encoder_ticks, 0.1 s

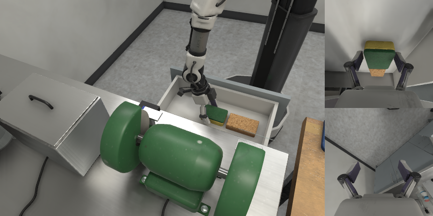R joints 146 0 98 0 -47 0, 564 -248 1178, 0 0 -100, 0 100 0, 96. L joints 95 7 85 -38 -28 164, 480 358 788, -25 25 -93, -71 -71 0, 81. Torso joints 783. Camera 755 841 1521, -11 -62 -78, -95 30 -11
3705,2048,3165,2047,1510,2049,96,3129,2130,3011,1616,1724,3918,81,783

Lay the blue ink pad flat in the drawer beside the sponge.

3705,2048,3165,2047,1511,2049,96,3142,2131,3025,1611,1723,3919,81,783
